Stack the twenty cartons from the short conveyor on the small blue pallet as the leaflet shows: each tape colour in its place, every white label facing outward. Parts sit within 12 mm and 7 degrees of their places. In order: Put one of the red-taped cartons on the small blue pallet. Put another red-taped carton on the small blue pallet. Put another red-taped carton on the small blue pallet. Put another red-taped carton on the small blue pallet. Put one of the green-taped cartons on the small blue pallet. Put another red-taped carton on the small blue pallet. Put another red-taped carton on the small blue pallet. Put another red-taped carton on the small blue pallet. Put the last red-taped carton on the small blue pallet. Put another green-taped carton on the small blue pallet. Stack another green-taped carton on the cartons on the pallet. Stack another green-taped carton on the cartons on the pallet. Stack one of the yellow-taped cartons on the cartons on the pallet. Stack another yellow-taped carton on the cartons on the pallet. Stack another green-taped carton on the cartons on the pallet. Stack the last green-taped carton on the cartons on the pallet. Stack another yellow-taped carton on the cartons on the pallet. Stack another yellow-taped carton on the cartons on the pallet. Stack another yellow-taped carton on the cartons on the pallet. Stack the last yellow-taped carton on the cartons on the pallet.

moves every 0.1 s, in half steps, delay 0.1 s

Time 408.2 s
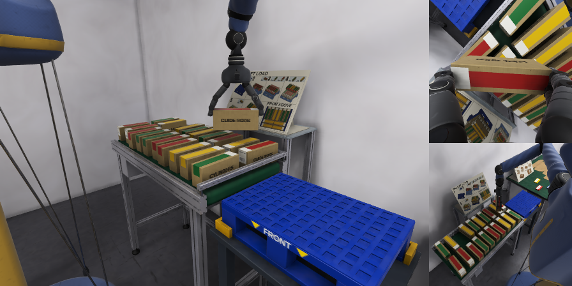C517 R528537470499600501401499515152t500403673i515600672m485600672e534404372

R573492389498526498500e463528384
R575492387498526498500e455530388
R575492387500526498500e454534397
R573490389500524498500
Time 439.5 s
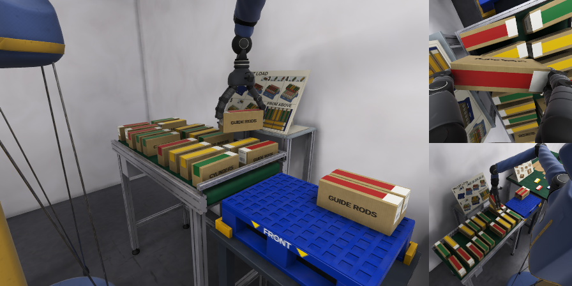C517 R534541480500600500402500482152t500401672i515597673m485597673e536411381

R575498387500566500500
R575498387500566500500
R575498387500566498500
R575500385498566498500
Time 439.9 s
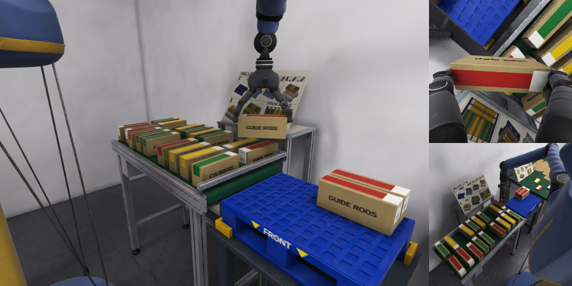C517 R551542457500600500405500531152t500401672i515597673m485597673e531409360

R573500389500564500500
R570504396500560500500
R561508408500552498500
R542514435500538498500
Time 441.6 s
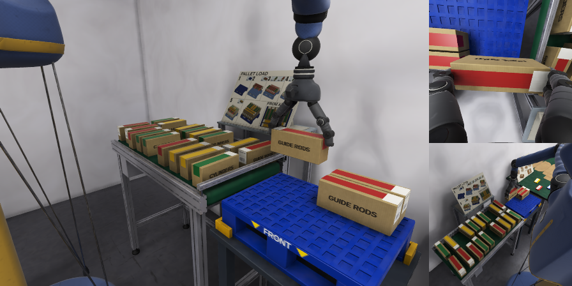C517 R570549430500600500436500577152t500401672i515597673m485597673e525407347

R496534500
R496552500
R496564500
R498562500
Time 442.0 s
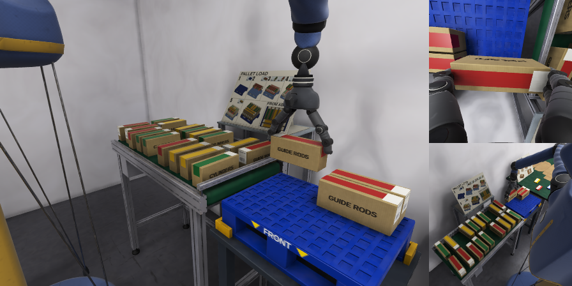C517 R570559430500600500436500577152t500401672i515597673m485597673e528409353

R496554498
R496540498
R496524500e510510527
R498514498e509506523
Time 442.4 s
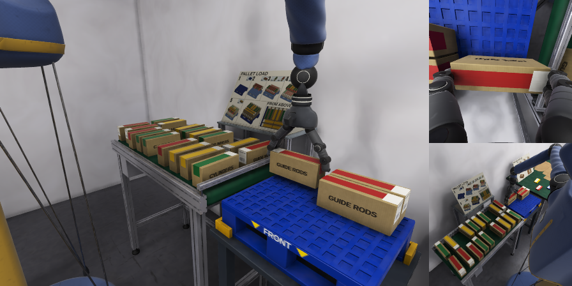C517 R570571430499600500436500577152t500401672i515597673m485597673e530412359

R498506498e507506518
R496500500e507506512
hold
hold
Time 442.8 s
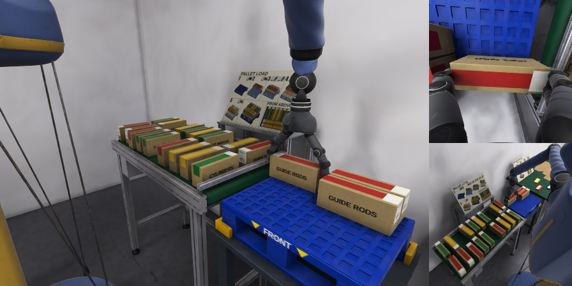C517 R570573430500600500436500577152t500401671i515597673m485597673e530412360

hold
R498498498t500522508i500482507m500481507
Rt500507503i500494503m500494503
R498496498t500499500i500501500m500501500
Rt500498499i500502499m500502499
Rt500497498i500503497m500503497
R498492498t500497497i500503497m500503497
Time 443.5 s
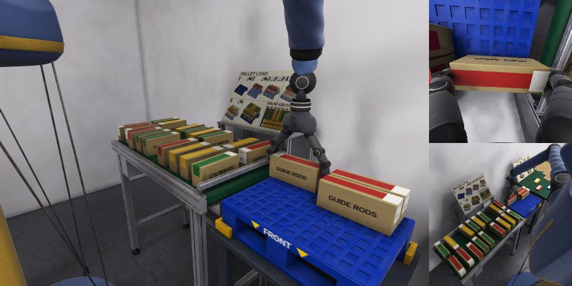C517 R570573430500600500436500577152t500397670i515600672m485600672e530412360

R498490498498502498500i500503497m500503497
R496490500496502496500t500497498
R496488502492500494500i500502499
R498484500489500491500t500498499i500502499m500502499
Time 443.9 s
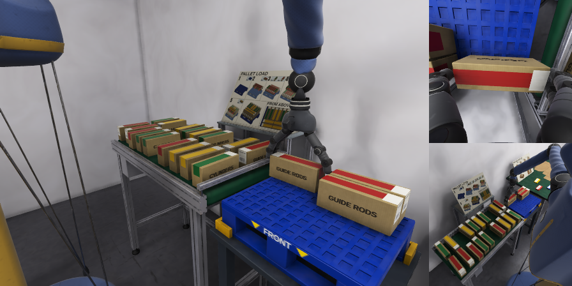C517 R570572430502600497436504577152t500394667i515603669m485603669e531412360

R502484496489500491500i500502499m500502499
R505484488489500491500m500502500
R511488481492500494500t500499500i500502500m500502500
R517492475496500496500i500501500
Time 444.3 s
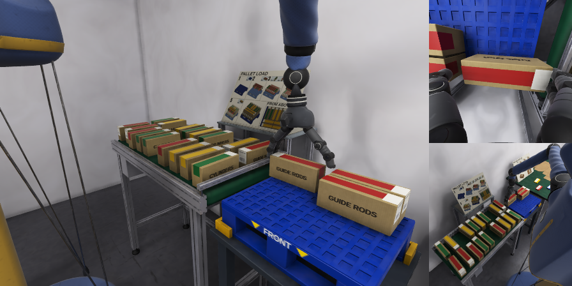C517 R572569428508599490437513576152t500393666i515607667m485607667e531412361

R518496473498500498500
R517496475
R511496481m500497502
R505492490i500497502m500497502
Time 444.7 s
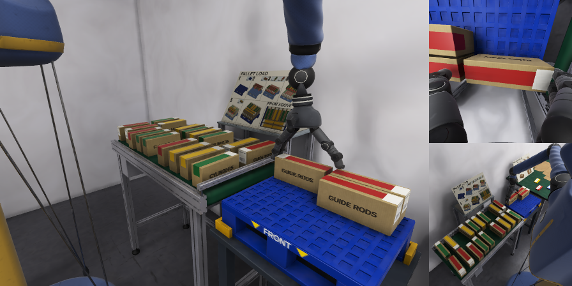C517 R576569423509599489437514576152t500392667i515607667m485608667e530411359

R498484498m500497502
R494476502m500497502
R492472504i500498501m500497501
R492472504i500500499m500500499
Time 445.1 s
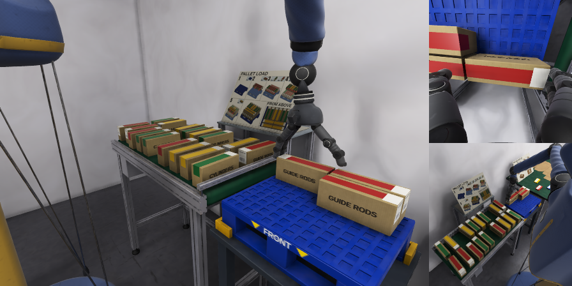C517 R575566423509599489437514576152t500392667i515605669m485605669e530410357

R494480504i500501499m500501499
hold
hold
R498496500
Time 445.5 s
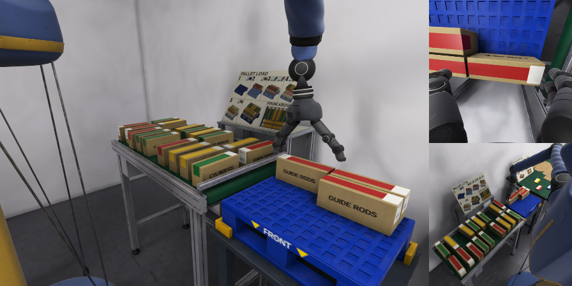C517 R575564424509599489437514576152t500392667i515606668m485606668e529410356

hold
hold
R496488500t500502502i500498502m500498502
R494480502502498502500t500504502i500499501m500498501
R483472511504496504500t500502501i500498501
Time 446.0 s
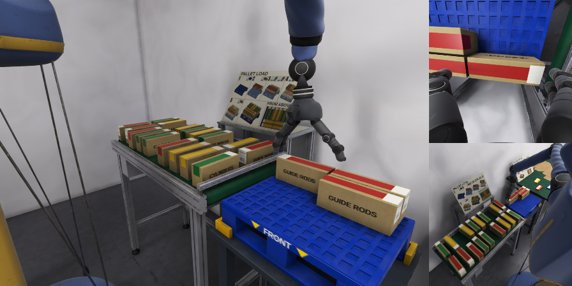C517 R575562424509599489437514576152t500393667i515605669m485605669e529409355

R469468522504494504500
R448468539504490502500
R427474556502486502500
R410482574502480504500
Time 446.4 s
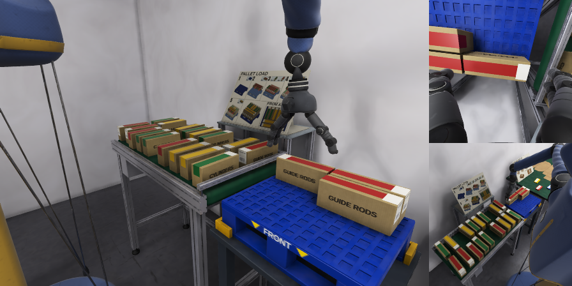C517 R567557430508599493432510573152t500395668i515604669m485604669e528408354

R399492582502478504500
R393496587500476502500
R393498589500476502500
R393498589500476502500
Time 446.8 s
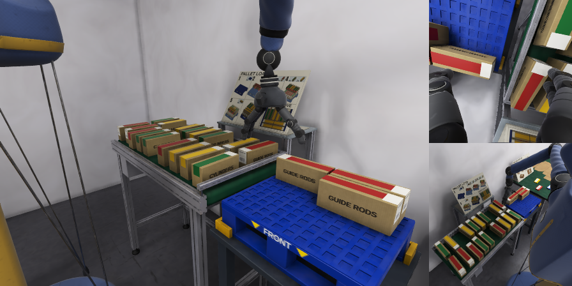C517 R546555448507600495421509560152t500395668i515604669m485604669e532411363

R393496585502476502500e523510575
R393496587502478502500
R382494597502474504500
R382494597500474502500
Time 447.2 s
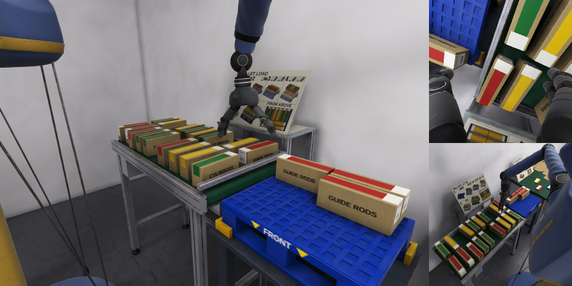C517 R524555466507600497412507546152t500395668i515604669m485604669e536414381

R393498585500476502500e514516601
R395496586500476502500e510518608
R395496586500476502500e507516614
R393498585500478502500e501518618
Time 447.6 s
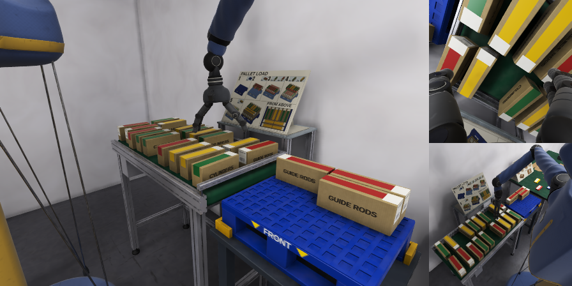C517 R501555485506600498405507530152t500395668i515604669m485604669e538418405

R393496589500478502500
R393496589500476502500
R391496589500476504500e481520623
R391496587500476502500e474518628
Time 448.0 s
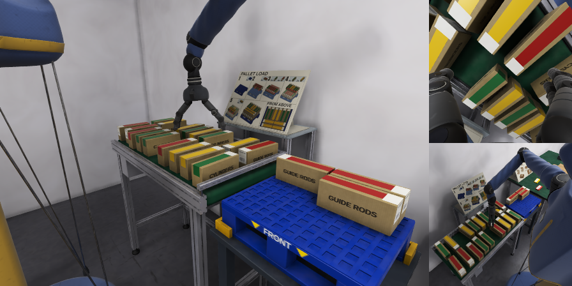C517 R479555503506600499401506513152t500395668i515604669m485604669e535422433

R391496587502476502500e467518624
R393496589502476502500e459516625
R395496586500476502500
R393496587500476502500
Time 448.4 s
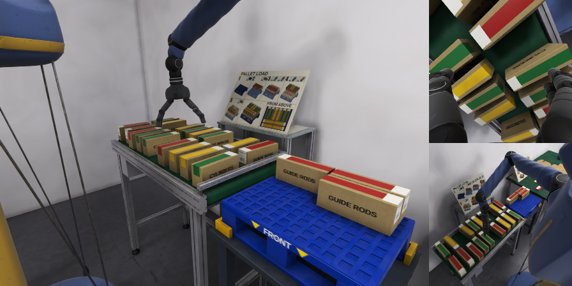C517 R457555522504600500400504496152t500395668i515604669m485604669e526426462

R393498587500478502500e441516616
R393496587500478502500e435512614
R393496589500476502500e428512610
R393496587500476502500e424510605
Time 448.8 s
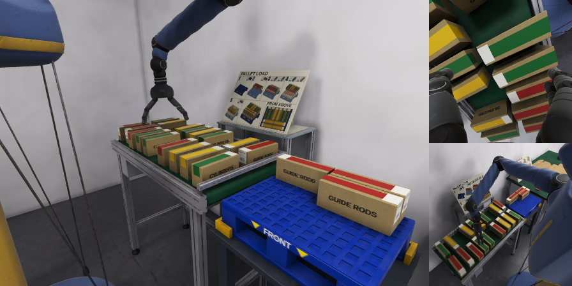C517 R434555540503600500402503479152t500395668i515604669m485604669e511428487

R395496586502476502500e418512599
R391496589502476502500e414512595
R391498587500476502500e409510592
R393496587500476502500e407506586
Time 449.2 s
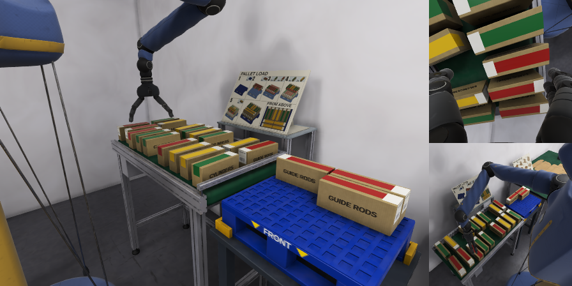C517 R412555559501600500408501462152t500395668i515604669m485604669e492430508

R395496586502478502500e405504580
R401498582502478500500
R412502571502480500500
R431506556502486502500
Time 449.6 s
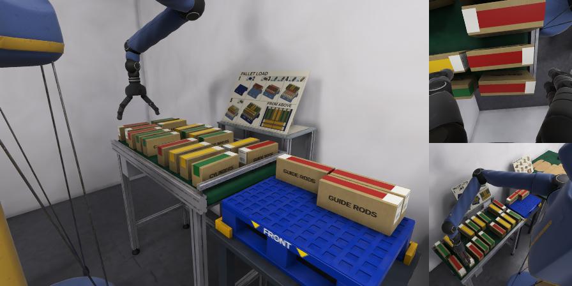C517 R391555576501600499415500447152t500395668i515604669m485604669e472431524

R452510537502490502500
R473510520
R488508507502498500500
R496506500
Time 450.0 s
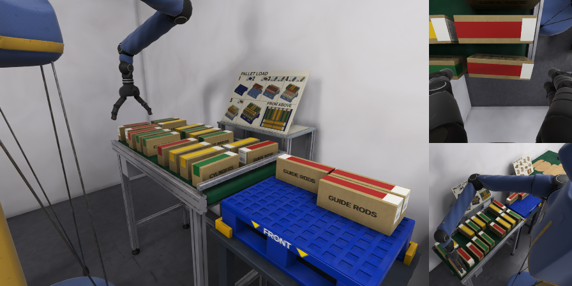C517 R382558584500600500419500442152t500395668i515604669m485604669e465433527

hold
hold
hold
hold
hold
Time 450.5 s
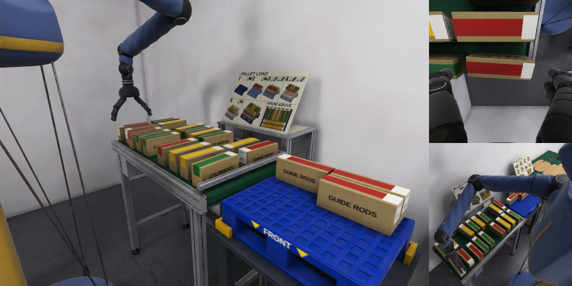C517 R382558584500600500419500442152t500395668i515604669m485604669e465433527

R498500496
hold
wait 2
R498506500
R498516500
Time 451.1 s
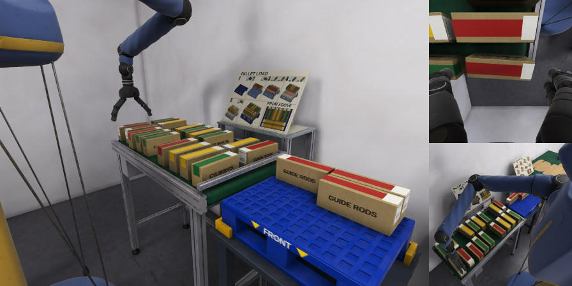C517 R382559583500600500419500442152t500395668i515604669m485604669e465433527

R496530498
R496540500
R496548500
R498546500e486524501
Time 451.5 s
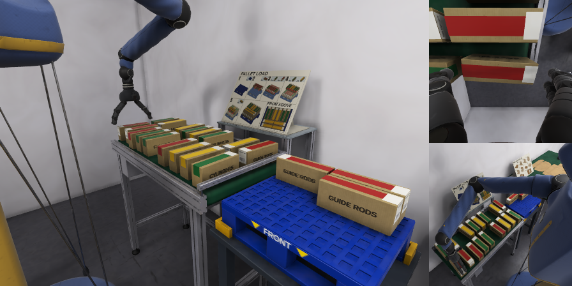C517 R382566584500600500419500442152t500395668i515604669m485604669e463439527

R500534498
R498518500
R498508498
hold
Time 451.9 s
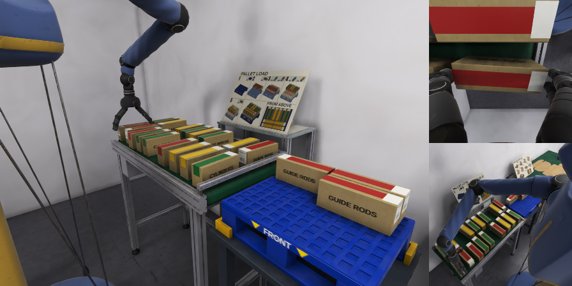C517 R382573584500600500419500442152t500395668i515604669m485604669e461441527

hold
hold
Rt500507505i500494505m500494505
R496500498t500511507i500490507m500490507
Rt500511507i500490507m500490507
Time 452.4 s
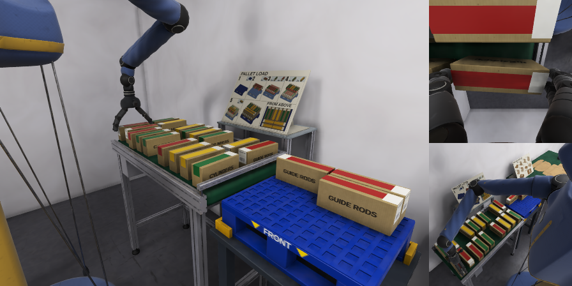C517 R382573584500600500419500442152t500397670i515602671m485602671e461441527

R496500498t500501501i500499501m500499501
Rt500512505i500492503m500492503
Rt500524509i500482506m500482506
Rt500535512i500474509m500474509
Rt500534511
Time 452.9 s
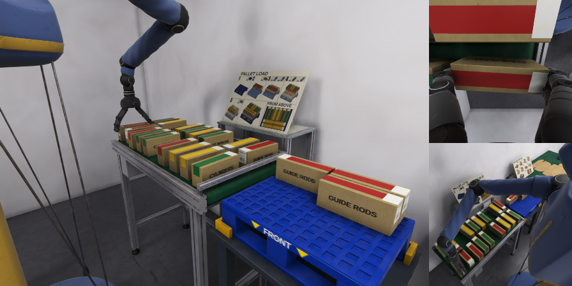C517 R382573584500600501419500442152t500401672i515597674m485597674e461441527

R498498498
R496492498m500476508
R496478498i500476508
R496448498
R498414498
R498384498
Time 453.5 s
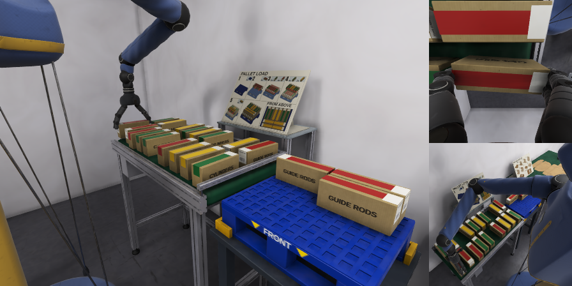C517 R381565584500600501419500442152t500401672i515598673m485598673e464436527

R504370494e520420507
R517384481498504500500e528400502
R536412462498510500500e543412487
R562446438498516500500e572450460
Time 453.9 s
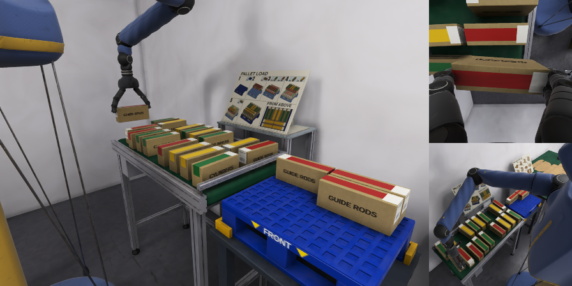C517 R386542580500600501417501444152t500401672i515598673m485598673e471418526

R581474419498520500500e583454447
R597492408498524500500e588460437
R596496404498524500500e594476424
R596496402498524500500e597496412
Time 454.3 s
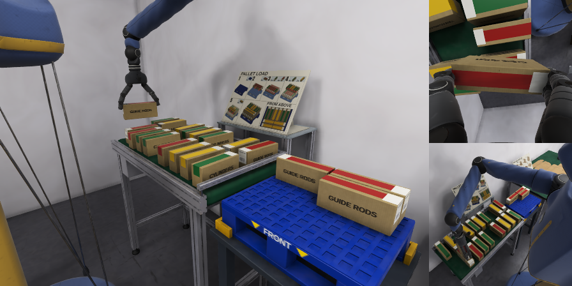C517 R405540562500600501409500459152t500401672i515598673m485598673e490411513

R596496402498524500500e594502404
R596498404498524500500e594498396
R597496406498524500500e590494390
R596496404498526500500e585496383
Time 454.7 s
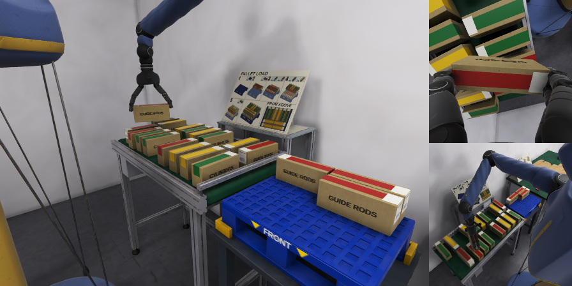C517 R426540542500600500403500475152t500401672i515598673m485598673e510410491

R595496406500524500500
R594498404500524498500
R596498404498524498500e568496366
R595496406498524500500e558490362
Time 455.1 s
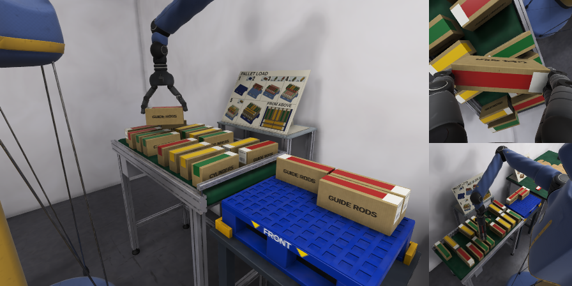C517 R447541522500600501400500493152t500401672i515598673m485598673e526410464

R593496406498524500500i500474509m500474509e553496353
R587496413500522500500
R581496419500520498500
R581496419500522498500
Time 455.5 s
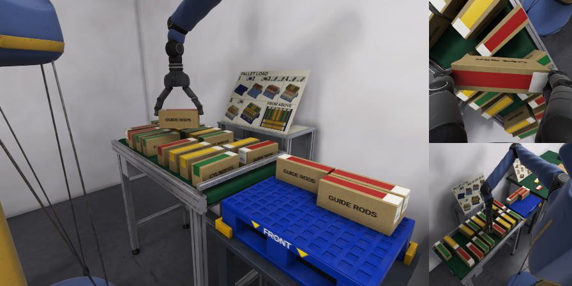C517 R467541504500600501400500510152t500401672i515598673m485598673e536410434

R585496415498522500500
R594496404498524500500
R594494404500524498500
R596496402500524498500
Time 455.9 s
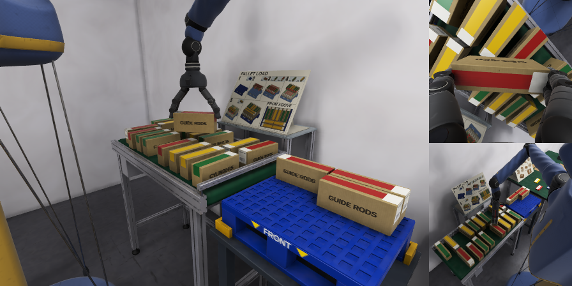C517 R487541485500600500404500527152t500401672i515598673m485598673e538410402

R596496404500524498500
R596496404500526498500
R595496408500526498500
R595496408500524500500
